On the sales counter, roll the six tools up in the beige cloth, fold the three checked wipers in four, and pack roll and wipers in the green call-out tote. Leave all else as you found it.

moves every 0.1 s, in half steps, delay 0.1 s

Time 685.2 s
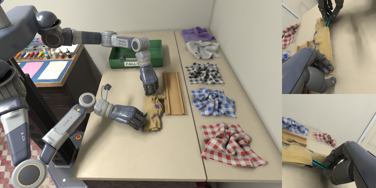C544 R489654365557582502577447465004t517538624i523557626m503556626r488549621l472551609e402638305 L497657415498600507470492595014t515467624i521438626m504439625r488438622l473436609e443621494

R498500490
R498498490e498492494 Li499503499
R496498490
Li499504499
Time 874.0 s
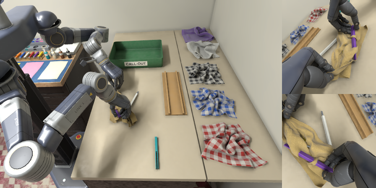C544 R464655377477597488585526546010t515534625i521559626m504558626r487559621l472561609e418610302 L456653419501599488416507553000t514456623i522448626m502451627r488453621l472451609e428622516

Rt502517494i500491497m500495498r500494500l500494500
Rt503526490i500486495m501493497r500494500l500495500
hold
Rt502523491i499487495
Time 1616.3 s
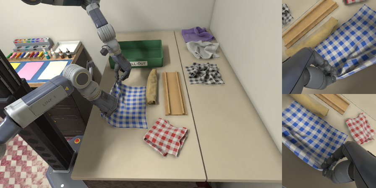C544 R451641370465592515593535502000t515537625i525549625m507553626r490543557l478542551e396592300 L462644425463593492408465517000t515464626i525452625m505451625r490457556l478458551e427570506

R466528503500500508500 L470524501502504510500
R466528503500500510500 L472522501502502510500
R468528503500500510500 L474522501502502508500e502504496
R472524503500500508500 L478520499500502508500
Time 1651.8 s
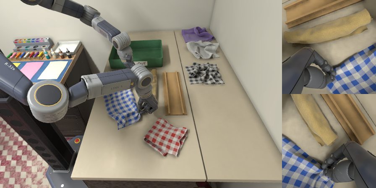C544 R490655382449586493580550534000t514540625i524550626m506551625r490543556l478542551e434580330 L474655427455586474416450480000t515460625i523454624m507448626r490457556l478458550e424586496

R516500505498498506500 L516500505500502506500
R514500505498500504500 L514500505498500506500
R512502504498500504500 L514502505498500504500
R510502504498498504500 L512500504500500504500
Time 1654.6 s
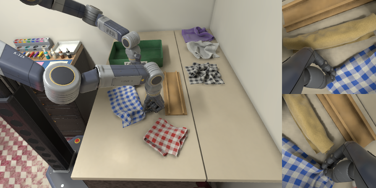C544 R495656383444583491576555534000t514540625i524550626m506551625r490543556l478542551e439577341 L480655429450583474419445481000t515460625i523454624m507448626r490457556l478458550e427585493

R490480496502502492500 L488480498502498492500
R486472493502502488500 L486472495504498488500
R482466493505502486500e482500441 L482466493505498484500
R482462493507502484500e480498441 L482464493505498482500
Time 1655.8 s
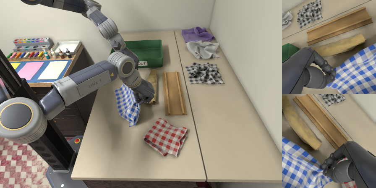C544 R489634378474596504593524529000t514540625i524550626m506551625r490543556l478542551e425578311 L476634424480596482405476479000t515460625i523454624m507448626r490457556l478458550e426579500

R491458480503510486500e477494471 L507458484503506484500m498510495
R491460482503510486500e479494473 L507460486505506486500
R495464484503510486500e479498477 L507464486505504486500
R497466484503510486500e481500483 L508468488503504486500
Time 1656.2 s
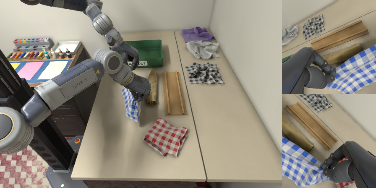C544 R488625373485599509597513522000t514540625i524550626m506551625r490543556l478542551e419578304 L479625421490598486402488482000t514460625i523454624m506448626r490457556l478458550e429576499

R500474488502508488500e484502487 L508476492502504488500
R504484494502506490500 L510484496502502490500
R506494498502502492500 L512494498500500492500
R508502500502500494500 L510502500500500494500
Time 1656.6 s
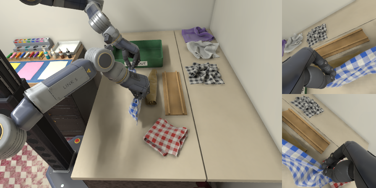C544 R490620371495599512599503517000t514540625i524550626m506551625r490543556l478542551e415579301 L482620420499599487401497484000t514460625i523454624m506448626r490457556l478458550e432574497

R506510502500500496500 L506510502500500496500
R502512502500502496500 L502514502500500496500
R496516500 L496518502e498504500
R492518500500500498500 L490518500e498504500
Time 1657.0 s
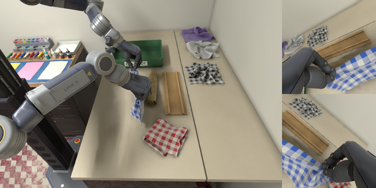C544 R491623372498599512599500516000t514540625i524550626m506551625r490543556l478542551e414580302 L484623420502599488401500484000t514460625i523454624m506447626r490457556l478458550e431575497

R486518497 L484516497500500498500e494508500
R480516497500500498500 L478516497500502498500
R474516497 L474516497500502498500
R472516497500500498500 L472516497500504498500
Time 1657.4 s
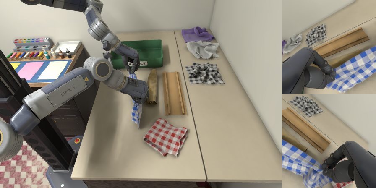C544 R488627371499599512599499516000t514540625i524550626m506551625r490543556l478542551e411583301 L480627419502599488401501485000t514460625i523454624m506447626r490457556l478458550e430577498

R472514497500500496500 L472516497500504498500
R470514497 L472516497500502498500
R472516497500500498500e476510493 L472516495500502498500
R472518495 L472516495500504496500e494506502
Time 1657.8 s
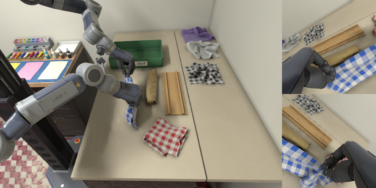C544 R482631370501599512599497516000t514540625i524550626m506551625r490543556l478542551e403587300 L474631418504599488401502488000t514460625i523454624m506447626r490457556l478458550e427581498

R472520497500500498500 L472520497
R472522497 L472522497500502498500
R472524497500498498500 L472524497500504498500
R472524497 L472524497
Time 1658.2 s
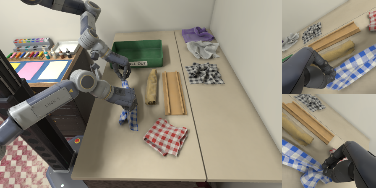C544 R477636369502599513599496516000t514540625i524550626m506551625r490543556l478542551e398590299 L469636417506599488401504490000t514460625i523454624m506447626r490457556l478458550e425582499

R472524497500498498500 L472524495500502498500
R474524497 L474524495500502498500
R474524495500498498500 L474524497500502498500
R472524497 L474524497500502498500e496506498
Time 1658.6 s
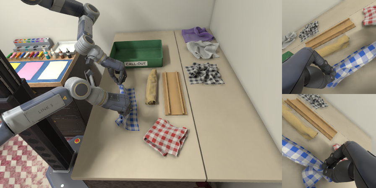C544 R470642368504599513598494518000t514540625i524550626m506551625r490543556l478542551e388593299 L463642416507599488401506492000t514460625i523454624m506447626r490457556l478458550e421586498

R472524497500500498500 L472524497500504498500
R472524497502500498500 L472522497
R472522497502498498500 L472522497500502498500
R474522497500498498500 L474524497502502496500
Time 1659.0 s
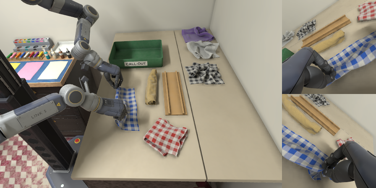C544 R465647367505599514598493518000t514540625i524550626m506551625r490543556l478542551e383595299 L458647415508599488400507494000t514460625i523454624m506447626r490457556l478458550e420587498

R474524497500498498500 L474524497
R472524497500498498500 L474524497500502498500
R476522497 L476522497
R480518497500500498500 L480518497500502498500
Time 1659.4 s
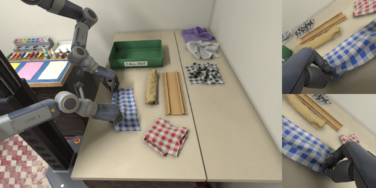C544 R460652367506599514598491520000t514540625i524550626m506551625r490543556l478542551e376595299 L452652415510599488401509495000t514460625i523454624m506447626r490457556l478458550e418590497

R484512497 L484512497
R490506500 L490506500500502500500
R494502500500498500500
L498502500
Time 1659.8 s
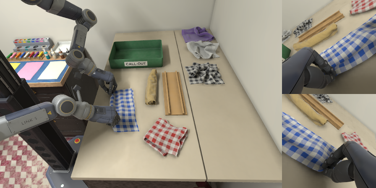C544 R457655366507599514598490520000t514540625i524550626m506551625r490543556l478542551e372596299 L450655414510599488401510496000t514460625i523454624m506447626r490457556l478458550e417592497

R498500500
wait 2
R498500502
R496502504500502498500 L496500498500500498500
R496504506 L496502498
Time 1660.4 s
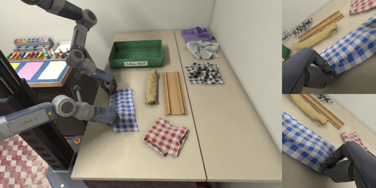C544 R457655366507599514597490521000t514540625i524550626m506551625r490543556l478542551e372595299 L450655414510599488401510497000t514460625i523454624m506447626r490457556l478458550e417592496

L498504498
L498502498
R498500502
hold
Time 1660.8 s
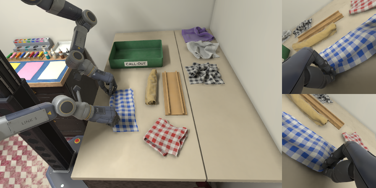C544 R457655367508599514597489520000t514540625i524550626m506551625r490543556l478542551e371596300 L450656413511599488401511497000t514460625i523454624m506447626r490457556l478458550e417592496

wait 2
Rt503512495i499496498m500498498r500499502l500499501 Lt502489495i500499500m500504497r500501502l500501501
R496498500t502498498i500508500m501509500r500498506l501499503 Lt501503498i502489501m501493499r500502507l501501503
Rt501488500i501515501m500516501r500497507l501497506 Lt501513500i502482501m500486500r500502506l501502507
Rt501485500i500517500m500516501r500499508l501498507 Lt500516500i501482501m500485500l500502505
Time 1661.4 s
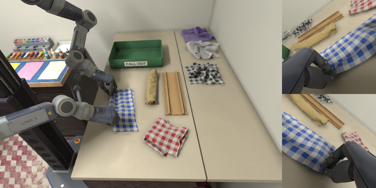C544 R457655367508599514597489520000t514540624i524551625m506553624r490542558l478541552e371596300 L450656413511599488401511497000t515459624i523451625m506446625r490458558l478459552e417593496

Rt500487501i500513500 Lt500513501i500486500r500500502l500501503
Rt500495500i499506499m500503500 Lt500505500i499494500m500497500r500500502l500500502
Ri500501500l500500502
Rr500500501l500500501 Lr500500502
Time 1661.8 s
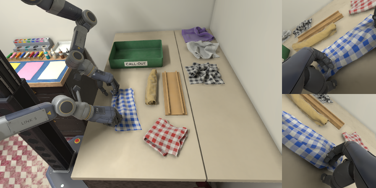C544 R457655367508599514597489520027t515526624i524568625m506568625r490540565l479539559e371596300 L450656413511599488401511497027t515474624i524433625m506432625r490459563l478461557e417593496

L496498500r500500502l500500502
R496500500
Lr500500502
R496498500
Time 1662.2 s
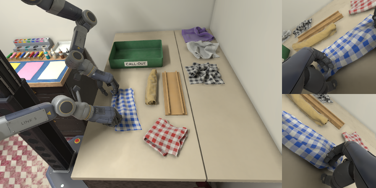C544 R457656367508599514597489520026t515526624i524567626m506567625r490540566l479539560e371596300 L449655413511599488401511497026t515474624i524433625m506433625r490459565l478461559e417593496

L496498502
hold
R496498502
L496500500
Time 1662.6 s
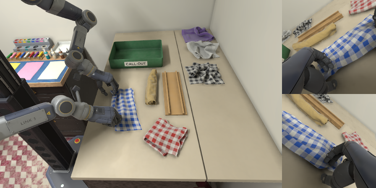C544 R456655367508599514597489520026t515526624i524567626m506567625r490540566l479539560e371596300 L449655413511599488401511497026t515474624i524433625m506433625r490459566l478461560e417593496

R496498500
hold
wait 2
L498498500
R496496500 L496496500
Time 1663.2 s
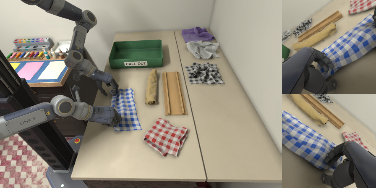C544 R456655367508599514597489520026t515526624i524567626m506567625r490540566l479539560e370596300 L449655413511599488401511497026t515474624i524433625m506433625r490459566l478461560e417593496

R496494500 L496494500
R494494500 L496494502
R494492500 L496494502
R494492500 L494492500e506496498
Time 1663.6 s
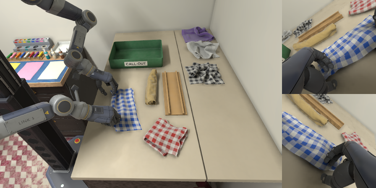C544 R455654367508599514597489520026t515526624i524567626m506567625r490540566l479539560e370596299 L448654413511599488401511496026t515474624i524433625m506433625r490459566l478461560e417593496

R494492500 L494492500
R494490500 L494490500
R494486496498500502500 L494488500
R494482492 L494484502500502502500
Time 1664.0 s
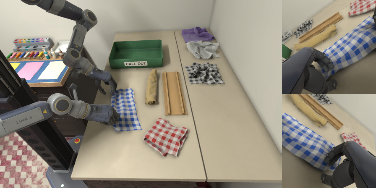C544 R455652366508599514598490520026t515526624i524567626m506567625r490540566l479539560e369595299 L447652413511599488401511497026t515474624i524433625m506433625r490459566l478461560e417592496

R494478490500500502500 L492480504500506502500
R497476486500500502500 L492476504500508502500
R497476486500498502500 L490474504500508502500
R495476486 L490474504500508502500
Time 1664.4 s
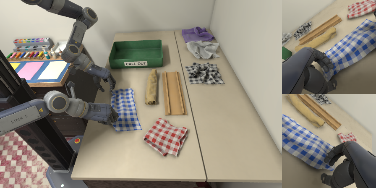C544 R454647363506599513598491520026t515526624i524567626m506567625r490540566l479539560e370592296 L446648413509599488400509501026t515474624i524433625m506433625r490459566l478461560e418590498

R495476486500500502500 L492476504500508502500
R494478488 L494478504500506502500
R496484492500500502500 L496482504500504502500
R498490496 L496488504
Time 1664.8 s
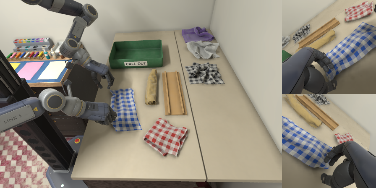C544 R453642360504599513598493520026t515526624i524567626m506567625r490540566l479539560e370586291 L444642414506599487400507506026t515474624i524433625m506433625r490459566l478461560e419586501

R498494498
hold
hold
hold
R496500496 L500498498500504500500t500509500i500491500m500491500
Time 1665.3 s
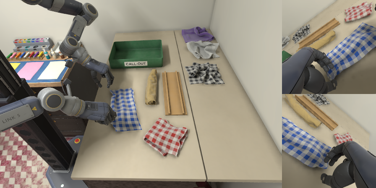C544 R453642360504599513598493520026t515526624i524567626m506567625r490540566l479539560e371586291 L444642414506599487400507507026t515474624i524433625m506433625r490459566l478461560e419586501

R494498492 L502498494502508500500t500516500i500484500m500484500
R495496486500502500500 L506498492502514500500e520480499
R493494478 L510498488502518500500t500509500
R491492470500504500500 L517496485504524502500
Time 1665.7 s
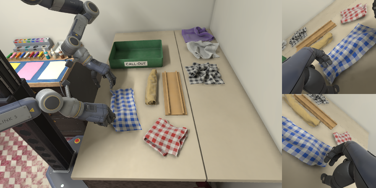C544 R452641356504599513598493519026t515526624i524567626m506567625r490540566l479539560e368583289 L446642412505599488402507516056t515489624i524417625m506417625r490459566l478461560e423582501

R489490466500504500500e483468481 L521496483506528502500
R488488457500504500500 L521496481506532500500
R486488453500506500500 L523494479504534500500
R484488451500506500500 L523494479504532502500
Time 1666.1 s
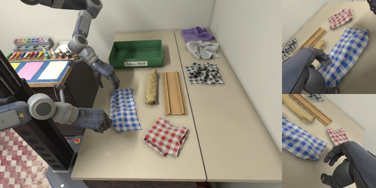C544 R450639348505599513598493516026t515526624i524567626m506567625r490540566l479539560e365577286 L451641408501600492407504537058t515490624i524417625m506417625r490459566l478461560e428576500

R484488451500504500500 L523496479504532502500e539448485
R486488451500504500500 L521496479504534500500e539444481
R486488451500506500500 L521496479504534500500
R486490451500506500500 L519500479504532500500
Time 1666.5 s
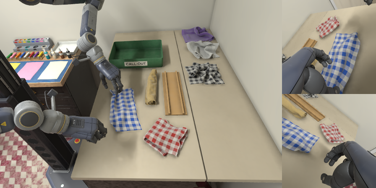C544 R447636336505599513599493512026t515526624i524567626m506567625r490540566l479539560e357565282 L457640403498600496422501562058t515490624i524417625m506417625r490459566l478461560e438562496

R486490451500506500500 L517502479504532498500
R486490449500506500500 L515506477502534498500
R486492449500506498500 L513510476502534498500
R486492449500506498500 L513512476502532498500
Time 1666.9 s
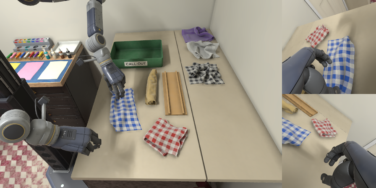C544 R445635326506599513599493508026t515526624i524567626m506567625r490540566l479539560e354557281 L460642398499600499438500578058t515490624i524417625m506417625r490459566l478461560e443555490

R486494451500506500500 L513512476500532498500e528450443
R488496451500506500500 L511514476500534496500e527446433
R488494451500506498500 L511514476500534496500
R488494451500506498500 L511512478500530496500
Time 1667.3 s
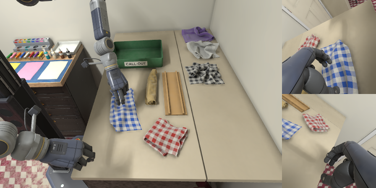C544 R443634314507599513600492503026t515526624i524567626m506567625r490540566l479539560e351546280 L463645392501600500460500592058t515490624i524417625m506417625r490459566l478461560e450544478

R488496449500506498500 L511512480500528496500
R488494451500506498500 L511510480500524496500e505472420
R488494453500506498500 L507512486500518498500e502496452
R488496457500506498500 L500516496502512500500e501510478
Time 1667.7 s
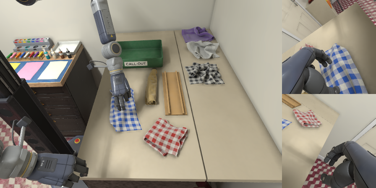C544 R440633303510599513600491498026t515526624i524567626m506567625r490540566l479539560e353534280 L466648387504600500479501598058t515490624i524417625m506417625r490459566l478461560e452534460

R489494464 L500516502502508500500e500514492
R491494472500502500500 L500512502e502518496
R493496476500504500500 L498510500e500512498
R495500484 L498506500e500508500
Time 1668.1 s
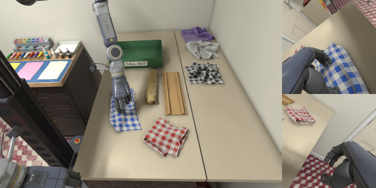C544 R439632294511599513599490495026t515526624i524567626m506567625r490540566l479539560e359524280 L467651387503600501484499599058t515490624i524417625m506417625r490459566l478461560e452538457

R496500490 L494504502e500504498
R496496496 Le500498498
hold
R498498504
